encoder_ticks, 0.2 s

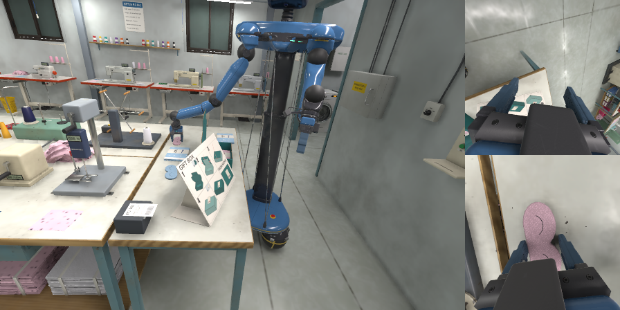R joints 69 24 47 -19 -71 89, 186 -691 818, -27 -14 -95, -46 89 0, 64. L joints 4 34 91 2 -101 87, 686 246 1151, 42 -1 -91, 91 1 42, 94. Torso joints 816. Base. Camera 1511 253 1487, -85 -30 -44, -37 93 7
2839,2326,2586,1836,1245,3061,64,2091,2435,3089,2075,901,3042,94,816,0,0,2048

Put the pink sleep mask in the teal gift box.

2839,2329,2579,1835,1249,3062,58,2090,2435,3089,2074,901,3043,94,816,0,0,2048
